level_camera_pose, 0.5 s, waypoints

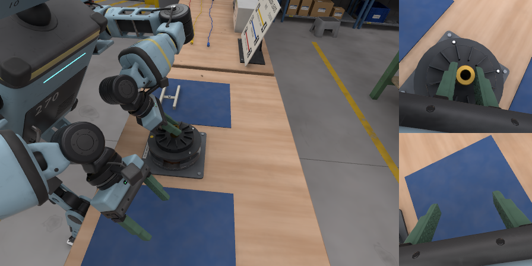R -65 474 242, 59 79 -19, -30 0 -95, 82. L -43 501 534, 63 75 20, 31 0 -95, 26. Camera 606, 4 70 72, 100 -6 0
R484618311559579481470500405082 L489625383563575520531500405026

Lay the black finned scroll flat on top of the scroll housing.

L489629384563575521531500405000
